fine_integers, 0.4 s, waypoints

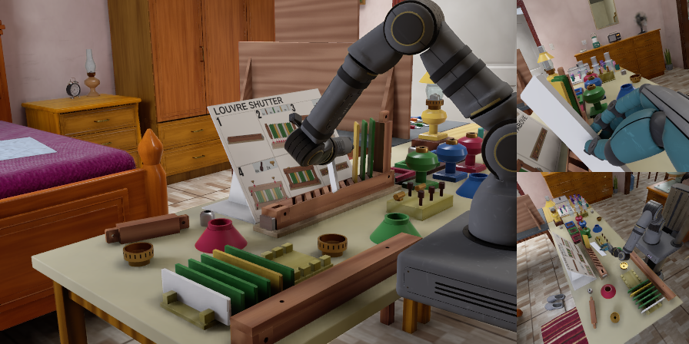R 505 -109 173, 69 -59 -42, -60 -79 11, 3, tips 13 32 105, 19 47 105, 5 46 105. Base. Camera -262 1008 479, 64 -72 -25, -75 -66 -3
50477,-10906,17331,22403,-6706,13590,264,1271,3169,10451,1923,4739,10483,495,4647,10507,0,0,0

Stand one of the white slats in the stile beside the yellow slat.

53339,-21763,17142,18103,-7880,16767,0,1380,4215,10054,1882,4381,10384,455,4097,10320,-11,-5,0
